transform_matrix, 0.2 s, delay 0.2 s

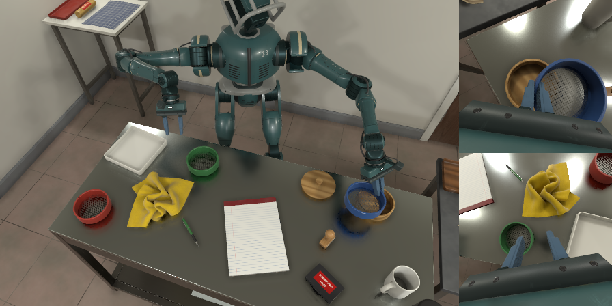R 429 -311 202, 47 0 -89, 0 -100 0, 45. L 663 466 94, 42 24 -88, 47 -88 -1, 7. Base. Camera 1321 -44 1162, -63 -4 -78, 0 100 -5
right matrix: 0.885 -0.002 0.465 0.429 -0.004 -1.000 0.002 -0.311 0.465 -0.004 -0.885 0.202; gripper: 0.045
left matrix: 0.774 0.475 0.419 0.663 0.410 -0.880 0.240 0.466 0.483 -0.014 -0.876 0.094; gripper: 0.007
base: 0.000 0.000 0.000

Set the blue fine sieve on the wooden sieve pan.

right matrix: 0.885 -0.002 0.465 0.429 -0.004 -1.000 0.003 -0.311 0.465 -0.004 -0.885 0.202
left matrix: 0.753 0.511 0.416 0.662 0.439 -0.860 0.261 0.476 0.491 -0.014 -0.871 0.093; gripper: 0.000
